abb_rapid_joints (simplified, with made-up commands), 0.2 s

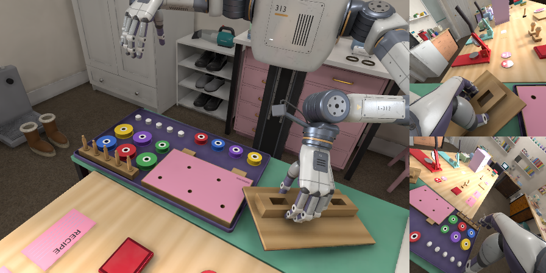R joints 82 73 -55 123 -104 89 -134, 483 -313 279, 0 0 -100, 100 0 0, 96, tips 15 -12 123, 21 106 124, 4 106 125, -13 107 122, -28 104 102. L joints 67 36 -73 95 36 -77 90, 655 147 74, 12 -23 -97, -90 -45 0, 42, tips 17 -17 125, 19 -75 126, 4 -74 125, -13 -71 121, -27 -70 109. Torso joints 645. Base. Camera 1086 122 535, -73 -31 -60, -43 90 6
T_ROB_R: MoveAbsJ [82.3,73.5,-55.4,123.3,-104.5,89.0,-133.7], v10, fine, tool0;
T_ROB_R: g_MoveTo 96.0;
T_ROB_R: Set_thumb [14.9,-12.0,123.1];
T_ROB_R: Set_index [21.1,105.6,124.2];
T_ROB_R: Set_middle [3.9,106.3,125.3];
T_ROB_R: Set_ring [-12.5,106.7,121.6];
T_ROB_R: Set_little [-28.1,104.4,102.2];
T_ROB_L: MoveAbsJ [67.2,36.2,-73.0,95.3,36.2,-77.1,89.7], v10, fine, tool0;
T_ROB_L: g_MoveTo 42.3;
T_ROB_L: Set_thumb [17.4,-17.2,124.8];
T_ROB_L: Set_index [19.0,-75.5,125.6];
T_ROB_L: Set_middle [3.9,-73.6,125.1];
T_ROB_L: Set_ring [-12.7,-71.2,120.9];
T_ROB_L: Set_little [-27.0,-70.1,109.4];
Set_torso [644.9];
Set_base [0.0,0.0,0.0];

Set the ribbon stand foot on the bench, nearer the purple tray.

T_ROB_R: MoveAbsJ [82.3,73.7,-55.3,123.5,-104.4,88.9,-133.7], v10, fine, tool0;
T_ROB_L: MoveAbsJ [66.7,39.2,-72.5,99.0,39.7,-72.0,82.3], v80, fine, tool0;
T_ROB_L: g_MoveTo 27.8;
T_ROB_L: Set_thumb [15.0,-53.3,113.7];
T_ROB_L: Set_index [20.1,-55.0,120.7];
T_ROB_L: Set_middle [4.6,-65.9,123.1];
T_ROB_L: Set_ring [-12.6,-69.0,120.8];
T_ROB_L: Set_little [-27.1,-70.5,109.4];
Set_base [0.0,0.2,0.0];
